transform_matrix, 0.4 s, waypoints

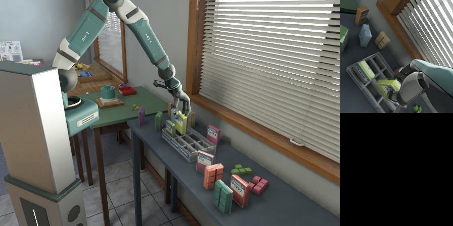R 418 -339 167, -23 -4 -97, 86 -48 -18, 19, tips 15 27 124, 22 63 125, 4 60 125. Base. Camera -582 -727 643, 84 37 -39, 41 -91 2
matrix: 0.463 0.856 -0.228 0.418 0.875 -0.483 -0.036 -0.339 -0.141 -0.183 -0.973 0.167; gripper: 0.019; thumb: 0.015 0.027 0.124; index: 0.022 0.063 0.125; middle: 0.004 0.060 0.125
base: 0.000 0.000 0.000

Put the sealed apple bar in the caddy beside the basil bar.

matrix: 0.485 0.846 -0.224 0.413 0.864 -0.502 -0.026 -0.339 -0.134 -0.181 -0.974 0.141; gripper: 0.004; thumb: 0.017 0.053 0.115; index: 0.020 0.044 0.118; middle: 0.004 0.049 0.121
